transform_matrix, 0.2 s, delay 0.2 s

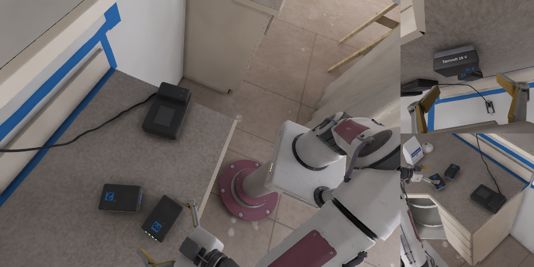R 460 485 92, 80 -15 -57, 18 98 0, 144. Camera 413 476 693, 7 -43 -90, -92 -39 11
matrix: -0.564 0.184 0.805 0.460 0.102 0.983 -0.153 0.485 -0.819 -0.005 -0.574 0.092; gripper: 0.144

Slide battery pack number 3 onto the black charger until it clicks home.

matrix: -0.564 0.180 0.806 0.461 0.100 0.984 -0.150 0.472 -0.820 -0.005 -0.573 0.077
